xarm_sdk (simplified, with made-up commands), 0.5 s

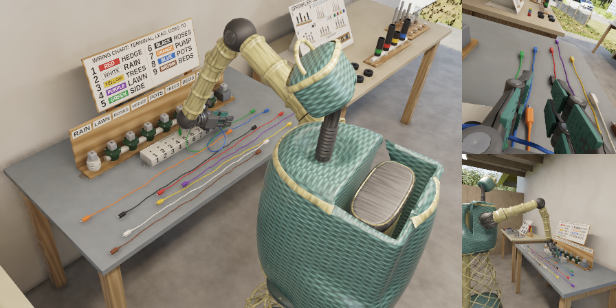R 691 -478 87, -26 -88 -39, -96 28 1, 28. Base. Camera -266 944 1355, 41 -64 -65, -82 -58 5
arm.set_servo_cartesian([691.2, -477.5, 87.0, 178.6, -67.0, -104.9])
arm.set_gripper_position(212)
base.move(0.0, 0.0, 0.0)

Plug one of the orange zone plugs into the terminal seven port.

arm.set_servo_cartesian([686.9, -485.8, 53.3, 179.4, -72.2, -94.0])
